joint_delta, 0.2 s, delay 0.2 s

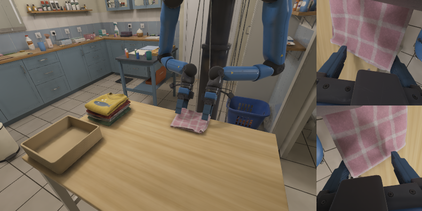R joints -50 -27 123 -25 -75 -38, 323 -70 816, 55 0 -84, 84 0 55, 90. L joints -52 -26 123 -26 -76 -37, 322 64 815, 55 0 -84, -84 1 -55, 92. Torso joints 680. Base. Camera 973 153 1284, -74 -41 -53, -46 89 -5

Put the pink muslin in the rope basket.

R504503528504474483500 L505504528504474482500 B500500500
